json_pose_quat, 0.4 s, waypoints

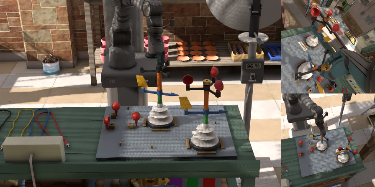R 529 194 1153, -23 -4 -97, 96 15 -23, 21, tips 13 22 105, 18 56 105, 3 56 106. Base. Camera 2282 200 1891, -89 -4 -45, -3 100 -3
{"arm": {"position": [0.529, 0.194, 1.153], "rotation": [0.076, -0.645, -0.755, 0.090], "gripper": 0.021, "thumb": [0.013, 0.022, 0.105], "index": [0.018, 0.056, 0.105], "middle": [0.003, 0.056, 0.106]}, "base": [0.000, 0.000, 0.000]}

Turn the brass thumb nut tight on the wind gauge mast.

{"arm": {"position": [0.531, 0.193, 1.154], "rotation": [0.104, -0.922, -0.372, 0.043], "gripper": 0.007, "thumb": [0.013, 0.034, 0.101], "index": [0.017, 0.051, 0.104], "middle": [0.004, 0.051, 0.104]}, "base": [0.000, 0.000, 0.001]}
